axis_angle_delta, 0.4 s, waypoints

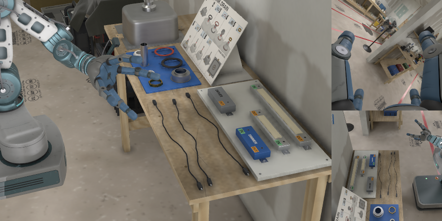R 382 -117 362, 55 -82 -13, -83 -56 4, 160, tips 0 -93 158, 93 0 158, 0 93 158, -93 0 158. Base. Camera 60 -1360 1092, 27 80 -53, 94 -33 -2

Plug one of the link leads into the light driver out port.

position: 0.0 0.0 0.0; rotation: -0.35 -0.43 -0.84 0.1
base: 6.8 0.7 13.2
